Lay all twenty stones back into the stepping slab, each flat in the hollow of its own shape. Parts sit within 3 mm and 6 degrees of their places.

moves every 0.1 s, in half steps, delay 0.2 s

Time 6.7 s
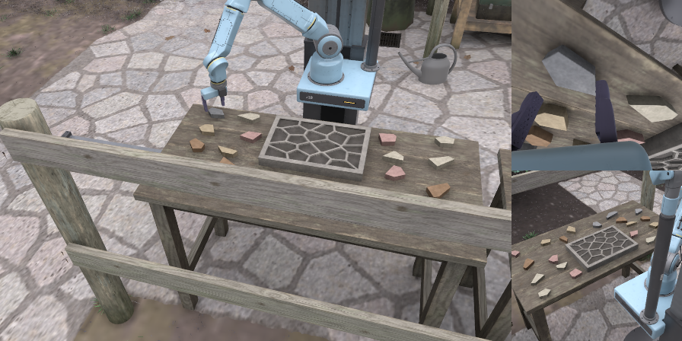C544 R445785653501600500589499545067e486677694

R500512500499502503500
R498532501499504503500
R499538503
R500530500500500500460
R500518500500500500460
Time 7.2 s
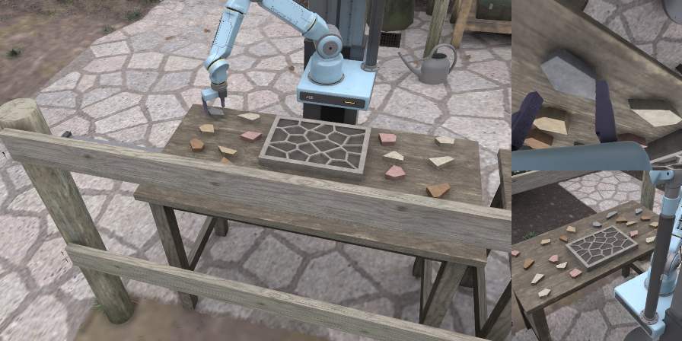C544 R445788653499600500590501543067e485678693

R496506498500500500460
R496500498500500500460
R499500498500500500490
R500500500500500500490
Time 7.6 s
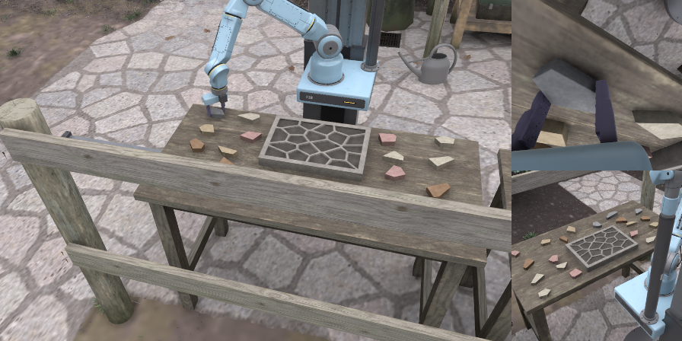C544 R445792653500600500590500543054e483681692

R500500500500500500490
hold
hold
R514474492500516500500
R531446478500536500500
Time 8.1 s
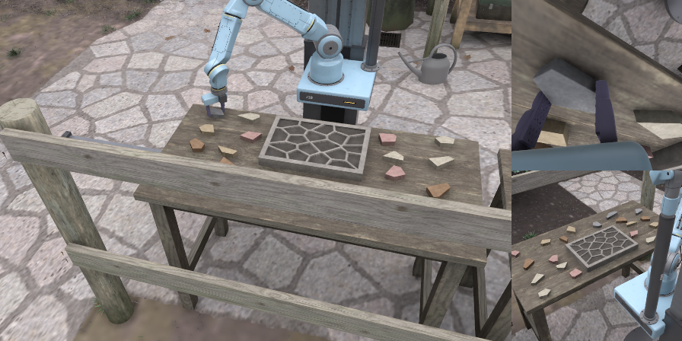C544 R445792653500600500590500543053e483681692

R555426459501560502500
R570428447502580499500
R576454441502588499500
R577484442500588500500
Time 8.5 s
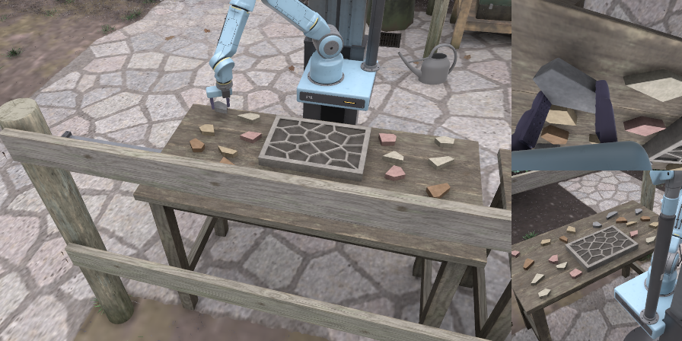C544 R451783648499600500598501518053e491672687

R577498442500588500500
R576498444500586500500e548484442
R577498442502588499500e551488442
R579500441502590499500e558490438
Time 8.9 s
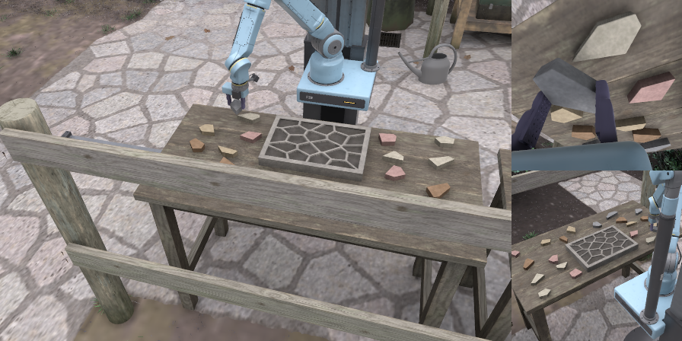C544 R471777634500600500584500446053e504664674

R579500441501590502500e561492439
R581498440501592502500
R581500440500594500500
R581500438500596500500
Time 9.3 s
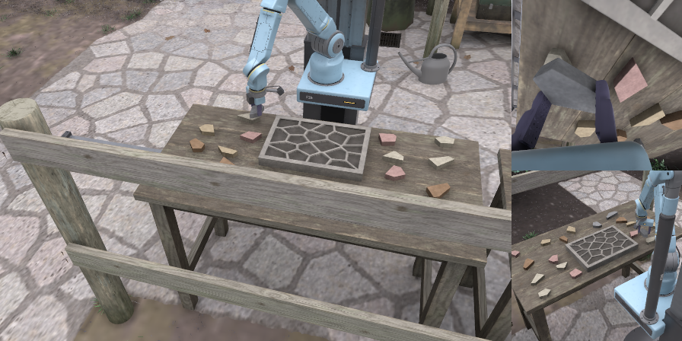C544 R488777621499600500531500405053e517662661

R581500438501592502500
R582500439501592502500
R572500448500580500500
R549498462500558500500
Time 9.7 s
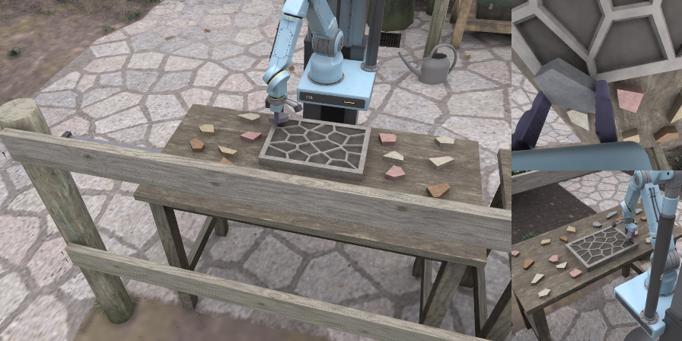C544 R504777609500600500468500405053e533661649

R530498477500536500500
R514500492500516500500
R502500499
hold
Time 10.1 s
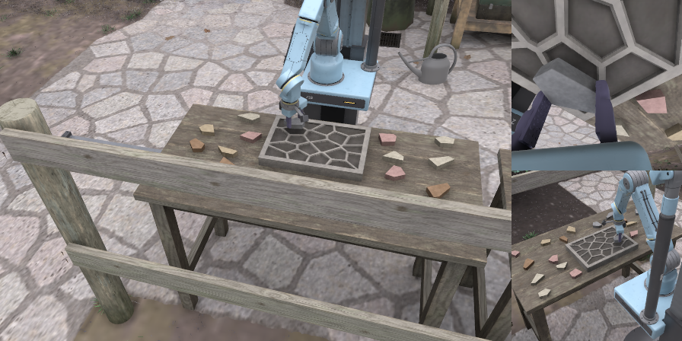C544 R517777601500600501428500430053e545663642

hold
R501510502497500499500
R501522502
R500528500
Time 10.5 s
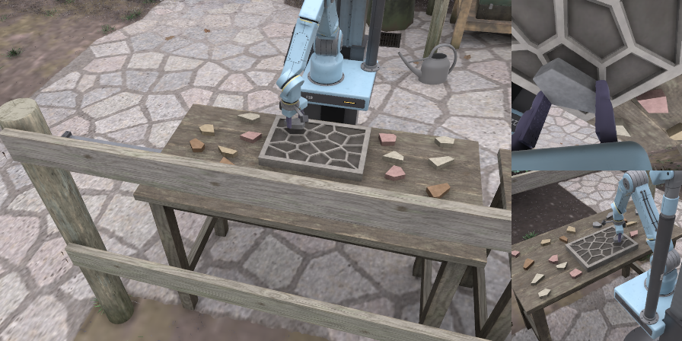C544 R517777600500600500428500431053e545663642

R500528500
R501522502499500498500
R500514500
R500506500
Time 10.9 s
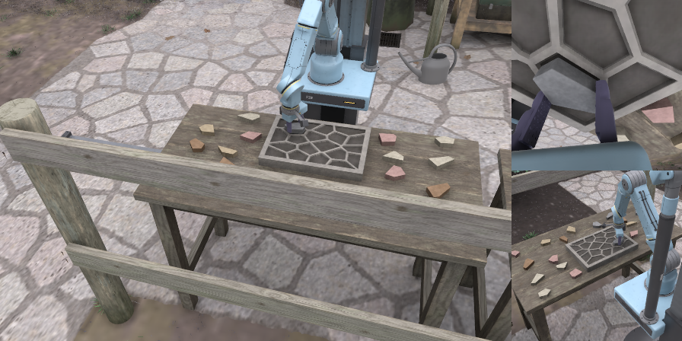C544 R517783601500600499428499431053e543665639

hold
R500500500
hold
R500502500500500500510
R500502500500500500503
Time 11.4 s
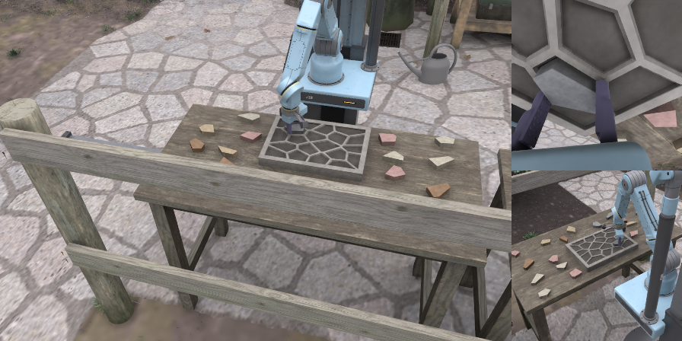C544 R517784601500600499428500431053e542666638

hold
hold
hold
hold
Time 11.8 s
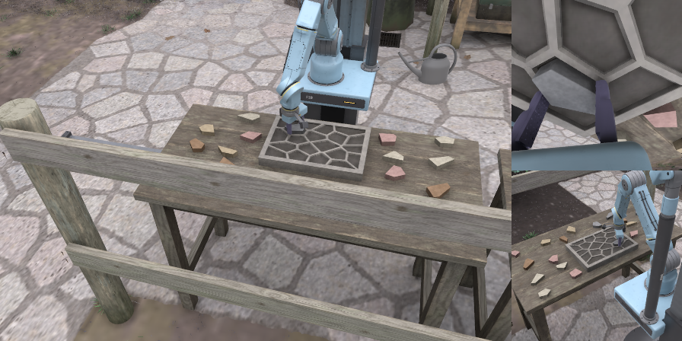C544 R517785601500600499428500431056e542667638

hold
R497476499
R493456497500494500500
R478462499500476500500
R457482499500456500507
R433494499500434500500
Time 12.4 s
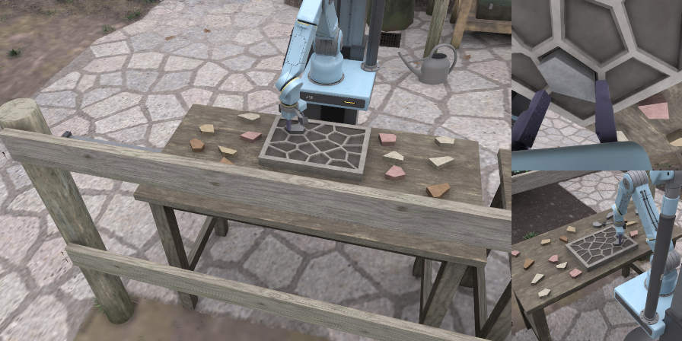C544 R516779600500600499431499427057e543664641

R418500501500416500500e423514520
R411502501500408500500e415518522
R410500499500408500500
R410500499500406500500
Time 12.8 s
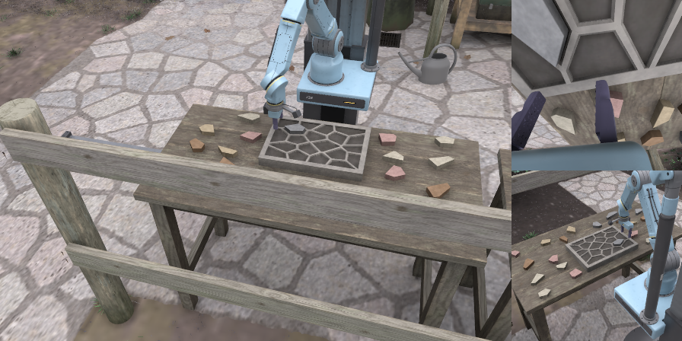C544 R500777600500600499478499402063e532665645

R411502501498408501500
R411500501498406501500
R413500500500406500500
R412502498500410500500
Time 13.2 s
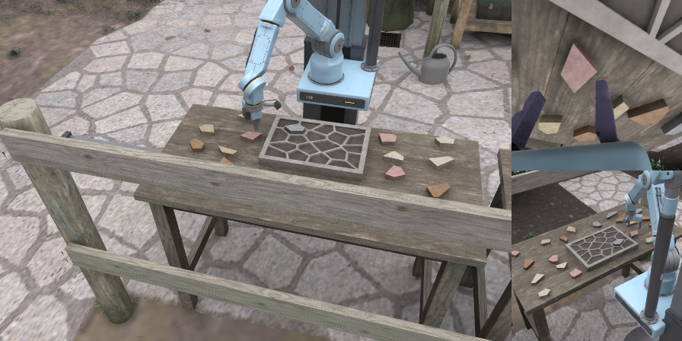C544 R480777600500600499548499412064e514670649

R415502499498412501500
R416500501498412501500e434544530
R418500501498414501500e438548529
R420502500500418500500
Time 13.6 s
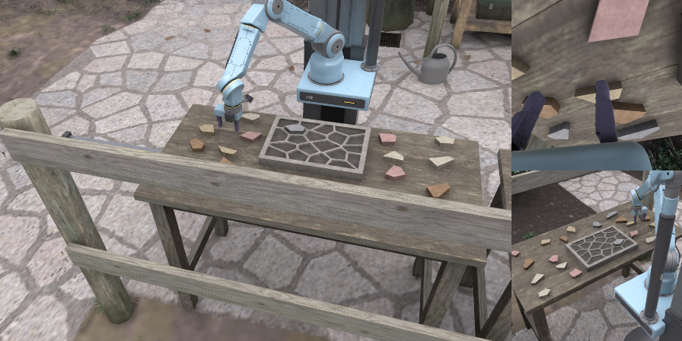C544 R461777600500600500593500463064e499679654

R425506500500420500500
R425512500498420501500
R423526501498422501500
R429536499500424500500
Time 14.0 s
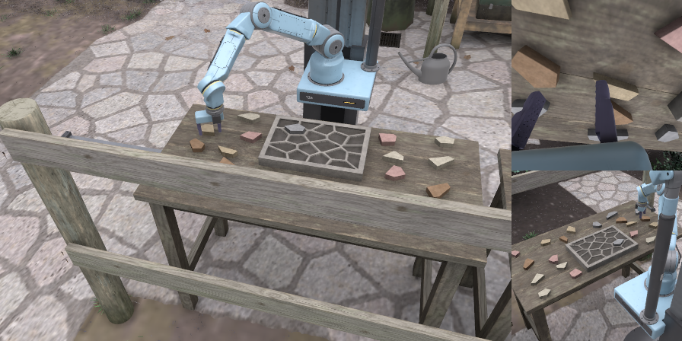C544 R444778600500600500597500524063e487690659

R445534499500440500500
R461524501498458501500
R481512500498480501500
R496504500500494500500
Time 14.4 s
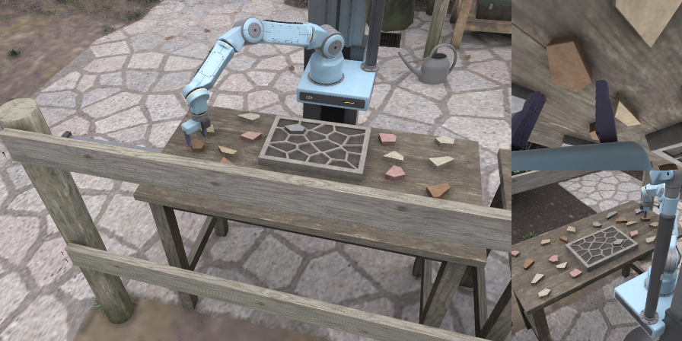C544 R430784600500600500576500565064e479705658

hold
hold
R501516497
R501532497
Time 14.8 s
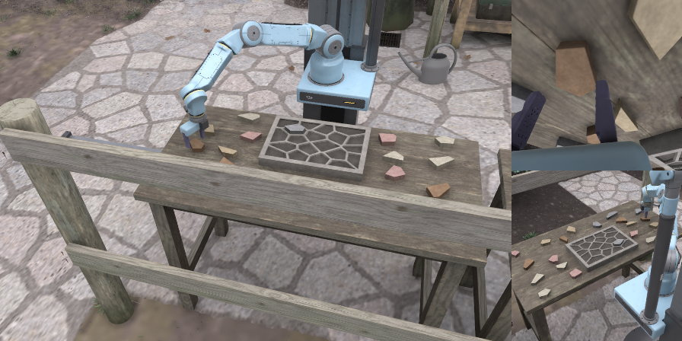C544 R428785600500600500569500572063e478708658

R500532500
R500520500499500503460
R499510498499500503460
R498502497500500500460
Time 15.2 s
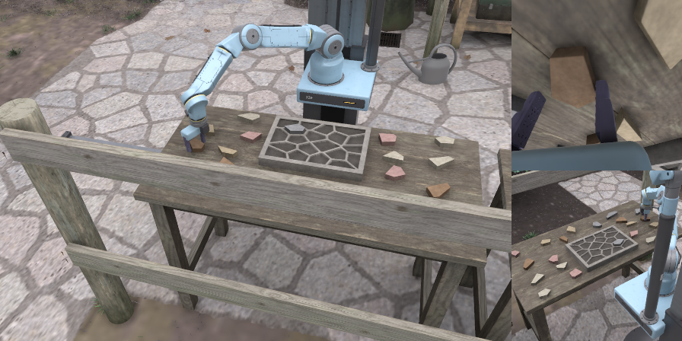C544 R428790600500600500570500572063e477710657

R497500499500500500460
R499500498500500500490
R500500500500500500490
R500500500500500500490
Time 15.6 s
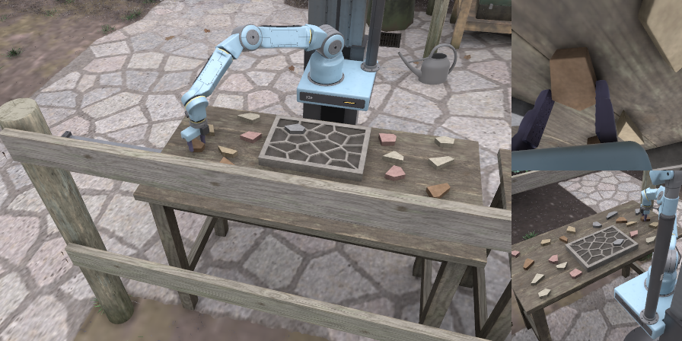C544 R428792599499600500570501572050e477711657

hold
hold
R516476492500514500500
R537448484500532500500
R567428472500556500500e550418478
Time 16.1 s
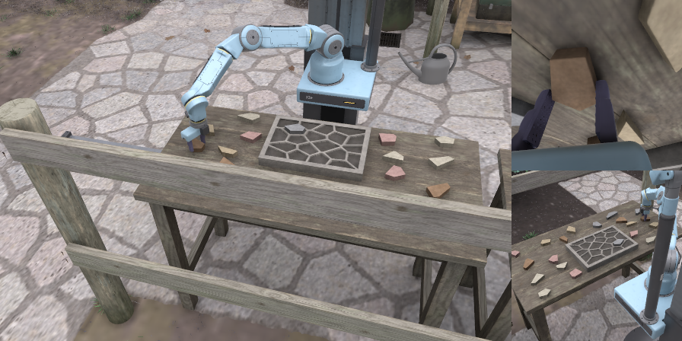C544 R428792599499600500570501572050e477711657

R590428463502576499500e575408458
R602452455503584501500e592420440
R605480456503590501500e602438429
R603496457500590500500e598456434
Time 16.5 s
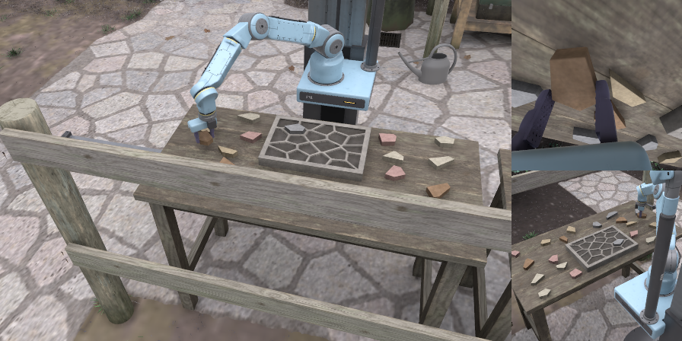C544 R441779594500600500592500539050e488695652

R601496458500588500500
R601498458501586502500
R600500456501586502500
R605500456500588500500
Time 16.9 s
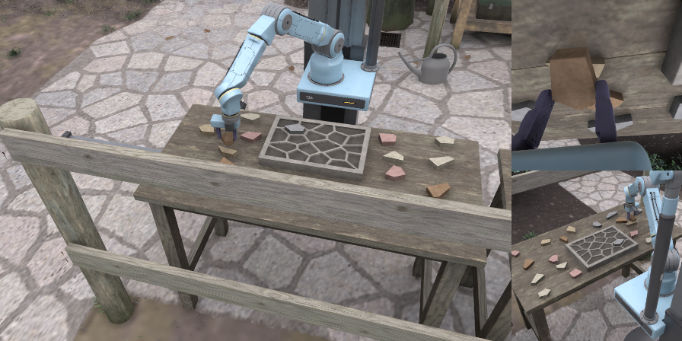C544 R465776584500600500596500472050e509685639

R606498458500590500500
R603498457502590499500
R606500455502592499500
R605500456501590502500
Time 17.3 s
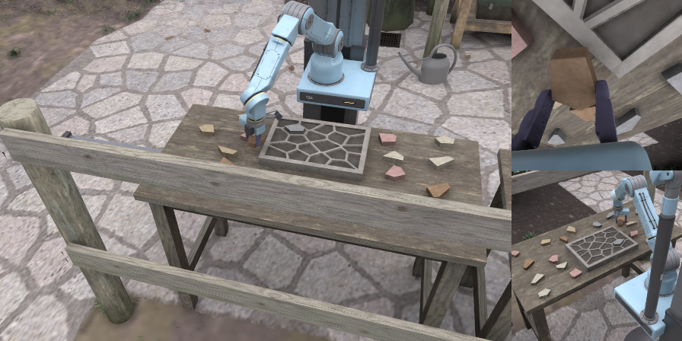C544 R487776575500600500558500418050e527681630

R599498459501586502500
R579498467500568500500
R552500477500546500500
R526500489500524500500
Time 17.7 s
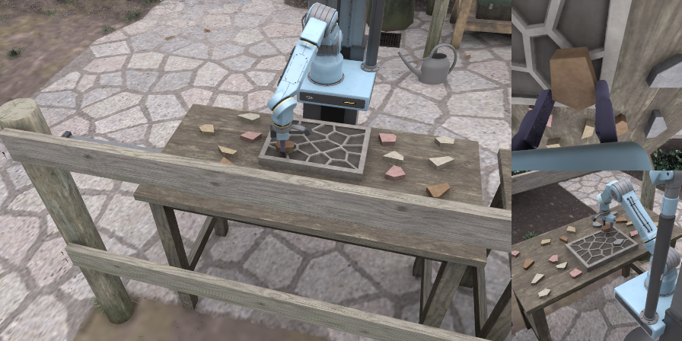C544 R510776566500600501493501400050e547681623

hold
hold
hold
R500500500500500500500
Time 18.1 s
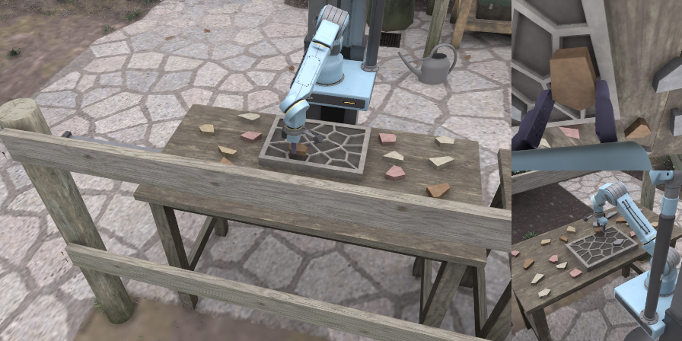C544 R518776563500600501471500404050e554682621

R500504500
R500516500499500498500
R500524500498502497500
R501528502
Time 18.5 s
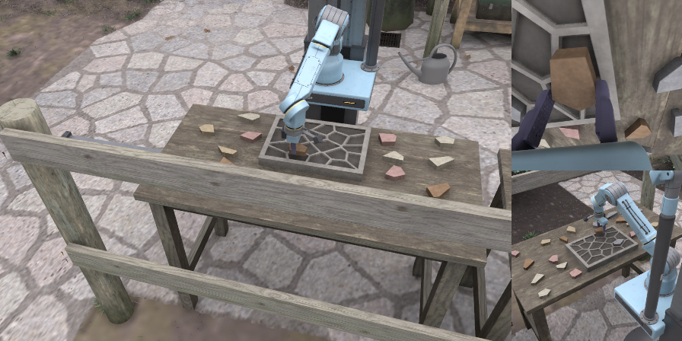C544 R518777563500600500471500404050e554682621

R501526502
R500520500
R498512501
hold
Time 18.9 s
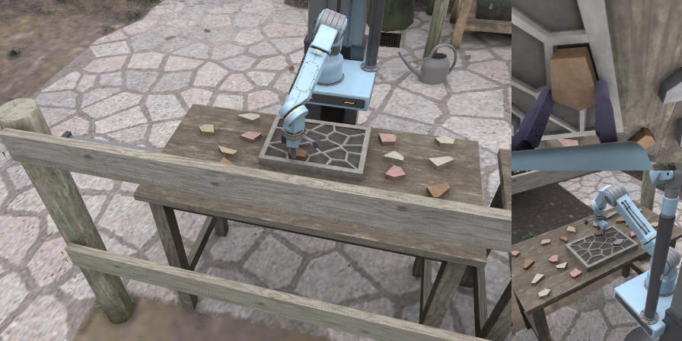C544 R518783563501600499471500404050e552685619

hold
R500500500
hold
R500502500500500500510
R500502500500500500503
hold
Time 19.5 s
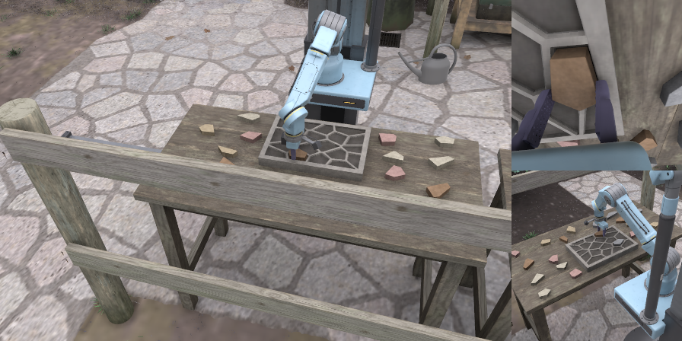C544 R518784563501600500470500404050e552686619

hold
hold
hold
R500478500500498500500
R500458496500494500500
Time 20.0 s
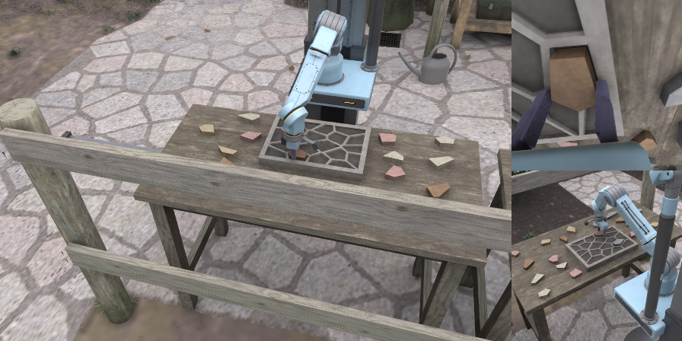C544 R518784563501600499471500404053e552686619

R503464489498476501500
R504484481498456504519
R505494474498432504500
R507498470496416505500
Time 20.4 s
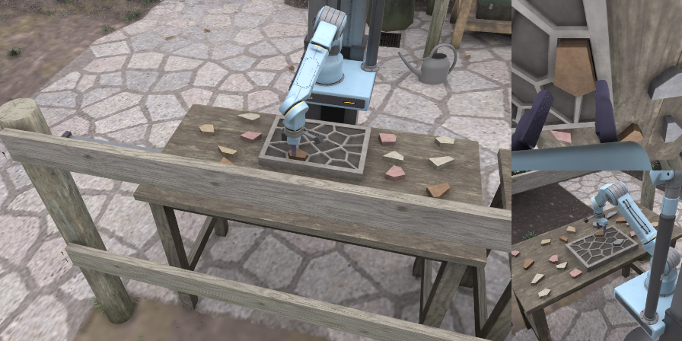C544 R518778561501600499483499401053e552683621

R507502465497408507500
R510500463498406508500
R509500466498408508500
R509502466499408510500
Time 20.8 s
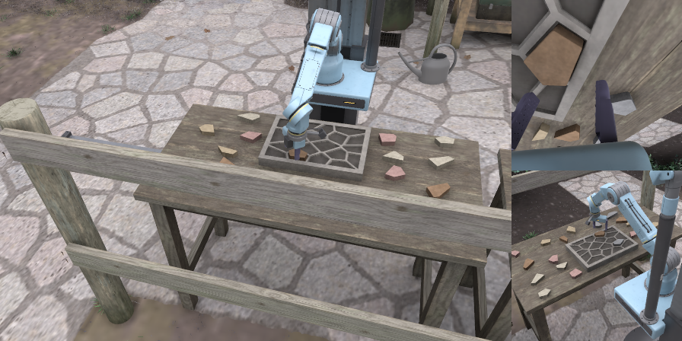C544 R520777554497600496546498411072e548684620

R507502465499408510500
R509500466502408511500
R508500467501406513500
R509500466501406513500
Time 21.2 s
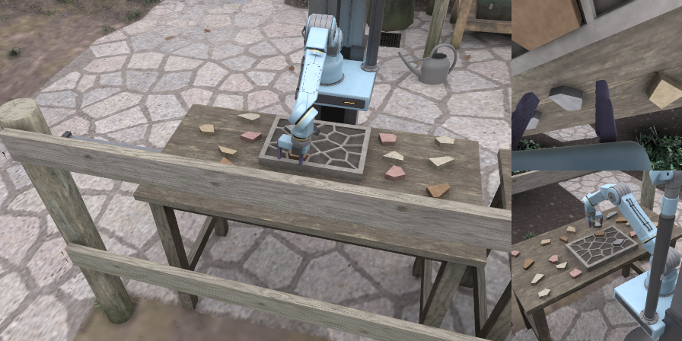C544 R522777547494600493593503463072e544687619

R508500467503410512500
R508500467504410514500
R510500463505408516500
R508500464505408516500
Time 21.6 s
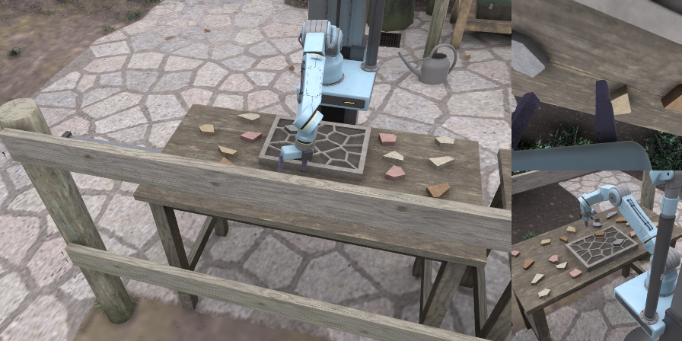C544 R524777539490599489594513533072e541691617

R508502467508408516500
R508500467508410516500
R509500466509408518500
R507500465507408519500
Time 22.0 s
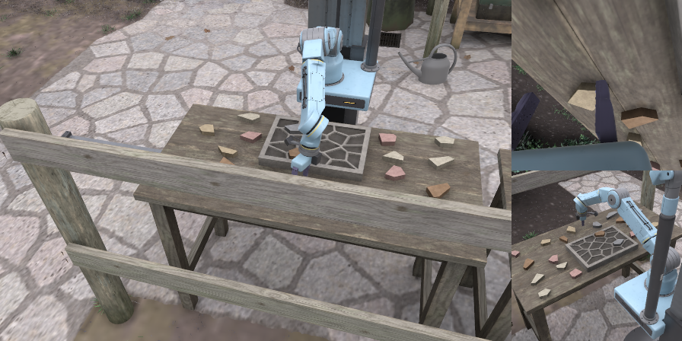C544 R525777532486598486548519585072e539697615

R509502466509410518500
R509508466511410521500
R509522466511412521500
R506534468510416520500
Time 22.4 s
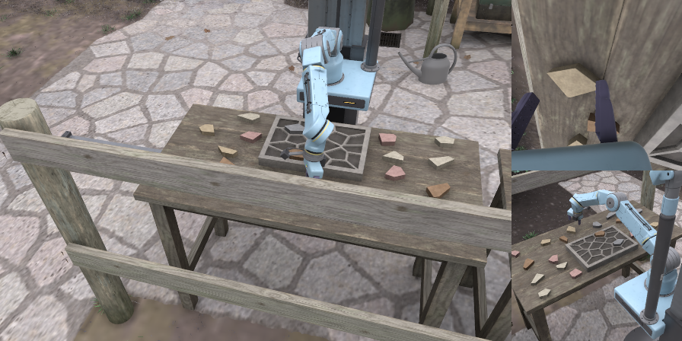C544 R527778524483597482479515597072e539704611

R504534476508436516500
R504524483506458510500
R502512492503480505500
R499504498
